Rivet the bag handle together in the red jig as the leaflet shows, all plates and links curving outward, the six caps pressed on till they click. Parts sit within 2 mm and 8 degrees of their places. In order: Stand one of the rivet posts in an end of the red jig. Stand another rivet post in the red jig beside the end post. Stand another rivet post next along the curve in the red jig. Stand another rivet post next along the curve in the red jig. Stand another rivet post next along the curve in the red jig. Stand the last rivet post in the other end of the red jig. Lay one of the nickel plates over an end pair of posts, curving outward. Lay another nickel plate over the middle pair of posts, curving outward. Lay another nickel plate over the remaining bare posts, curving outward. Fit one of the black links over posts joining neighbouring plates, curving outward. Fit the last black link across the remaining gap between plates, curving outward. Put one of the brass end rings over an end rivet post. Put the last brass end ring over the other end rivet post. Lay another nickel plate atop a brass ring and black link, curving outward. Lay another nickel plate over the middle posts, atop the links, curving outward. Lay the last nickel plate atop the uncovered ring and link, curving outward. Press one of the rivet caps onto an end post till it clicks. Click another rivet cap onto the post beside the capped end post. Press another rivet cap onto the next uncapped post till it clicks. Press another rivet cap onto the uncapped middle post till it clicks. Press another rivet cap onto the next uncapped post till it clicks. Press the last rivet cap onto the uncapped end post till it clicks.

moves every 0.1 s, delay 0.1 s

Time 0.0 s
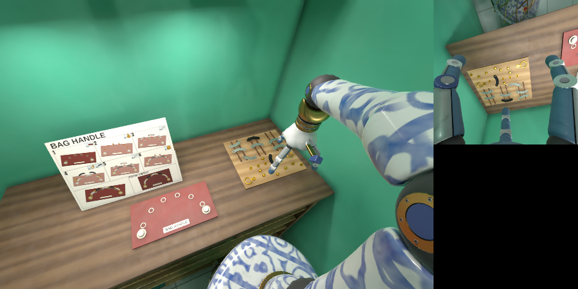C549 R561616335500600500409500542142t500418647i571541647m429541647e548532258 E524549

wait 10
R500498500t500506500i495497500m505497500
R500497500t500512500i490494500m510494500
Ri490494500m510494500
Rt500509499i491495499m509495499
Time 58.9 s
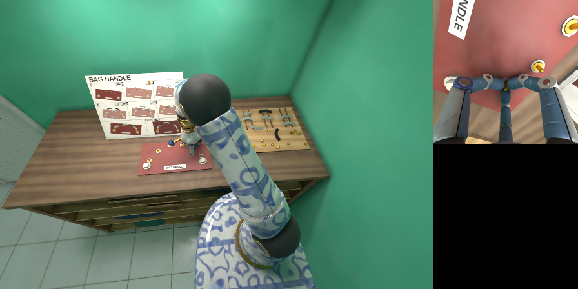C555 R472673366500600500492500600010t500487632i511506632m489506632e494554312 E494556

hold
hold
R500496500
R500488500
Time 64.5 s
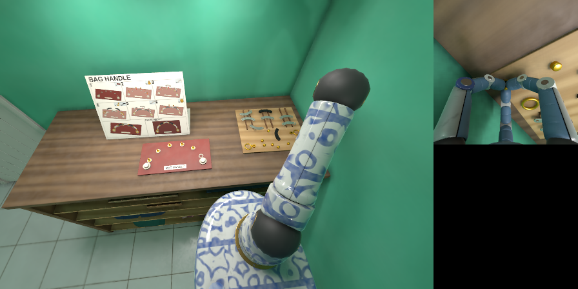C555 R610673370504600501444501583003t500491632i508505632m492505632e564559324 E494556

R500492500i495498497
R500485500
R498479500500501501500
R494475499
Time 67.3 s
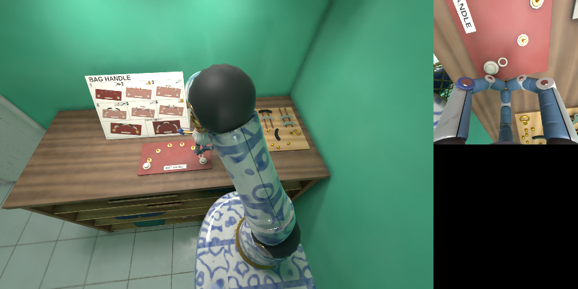C555 R485662355500600500562500578002t500491631i508505631m492504632e500543299 E494556

R490518499
R498513500
R501507500i496498498m503497498
R501503500
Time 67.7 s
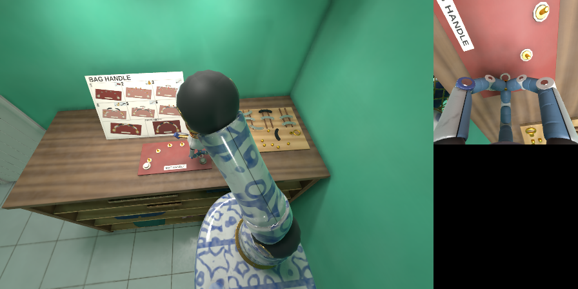C555 R482668355500600501564500577002t500491631i508505632m492504632e496546302 E494556

hold
hold
hold
R500504499
R500508498
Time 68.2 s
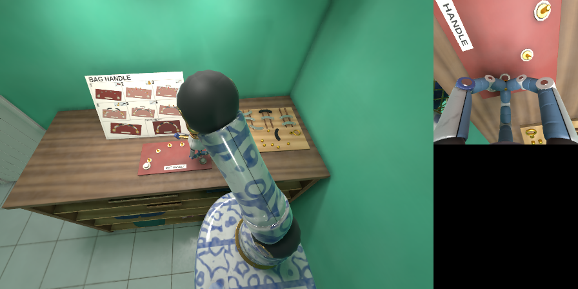C555 R482669355500600501564500577002t500491632i508505632m492504632e496546302 E494556

R500509499
R500507500
R500505500
R500503500
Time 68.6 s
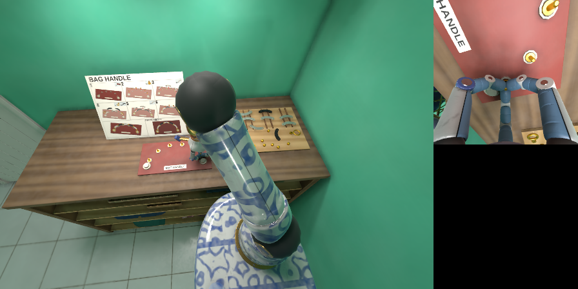C555 R482672354500600501564500577002t500491632i508505632m492504632e495548304 E494556

R500502500
hold
hold
hold
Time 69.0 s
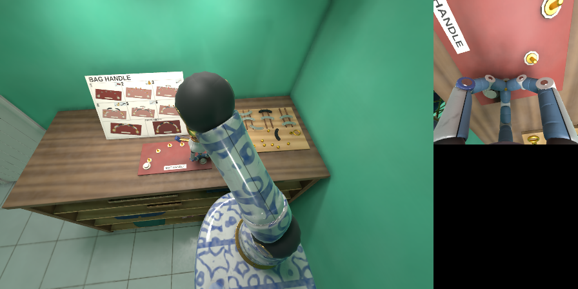C555 R482673354500600501564500577002t500491632i508505632m492504632e495548304 E494556

Rt500501499i498499499m502499499
Rt500501500i499500500m501500500
Rt500499500i501500500m499500500
Rt500498500i502501500m498501500
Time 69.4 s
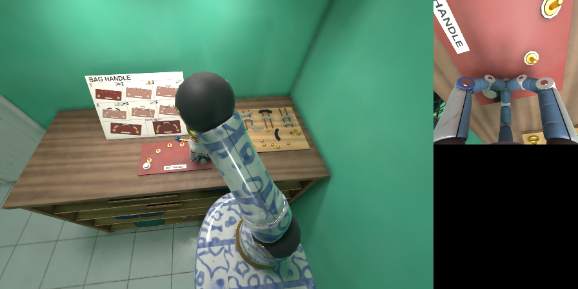C555 R482673354500600501564500577005t500490632i509505632m491505632e495548304 E494556

Rt500497500m498501500
Rt500497500i503502500m497501500
Rt500496500i504502500m496502500
Rt500496500
Rm498502500
hold
